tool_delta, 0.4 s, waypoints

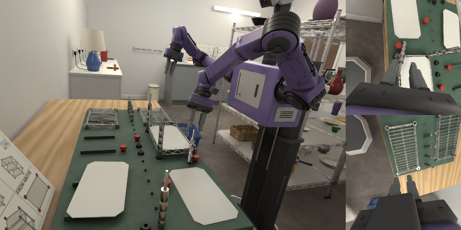R -10 144 1164, -20 98 -6, -94 -21 -28, 20. L 115 289 751, -17 83 -53, -97 -23 -4, 32. Base. Camera 407, 3 32 95, 100 -10 0

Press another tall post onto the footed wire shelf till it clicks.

R500500500499500500500 L498495508498505506500 B500500500
